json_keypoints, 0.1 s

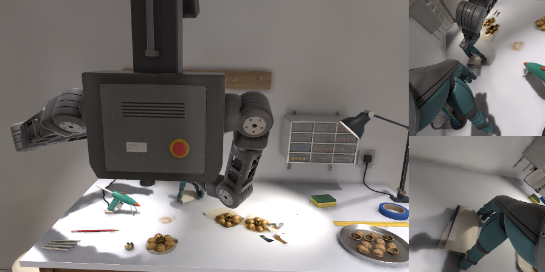R 495 -35 767, 1 -1 -100, 59 -80 1, 96, tips 15 -10 124, 21 105 125, 4 100 126, -12 97 121. L 503 240 889, 1 4 -100, -4 100 4, 96, tips 15 11 123, 21 -104 125, 4 -105 125, -12 -105 122. Base. Camera -762 -145 1395, 97 4 -25, 4 -100 2
{"right": {"points": [493.5, -34.6, 886.6, 460.4, 11.3, 766.0, 529.4, -81.9, 767.3], "thumb": [15.1, -10.5, 123.6], "index": [21.4, 104.7, 124.6], "middle": [4.2, 100.3, 125.7], "ring": [-12.0, 96.9, 121.5]}, "left": {"points": [502.8, 235.3, 1009.0, 501.0, 298.2, 891.5, 505.9, 182.4, 886.7], "thumb": [15.0, 10.8, 123.4], "index": [20.8, -104.4, 124.6], "middle": [4.1, -104.9, 125.2], "ring": [-12.2, -105.1, 121.5]}, "base": [0.0, 0.0, 0.000]}

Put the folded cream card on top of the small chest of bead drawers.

{"right": {"points": [493.5, -34.6, 889.1, 461.1, 10.3, 768.5, 528.5, -80.8, 769.7], "thumb": [15.2, -8.0, 124.4], "index": [21.4, 102.2, 125.5], "middle": [4.2, 99.9, 125.9], "ring": [-12.1, 96.3, 121.5]}, "left": {"points": [502.9, 235.4, 1009.0, 501.1, 298.3, 891.6, 506.0, 182.6, 886.7], "thumb": [15.1, 10.1, 123.9], "index": [21.2, -105.1, 124.8], "middle": [4.1, -105.1, 125.2], "ring": [-12.2, -105.4, 121.8]}}
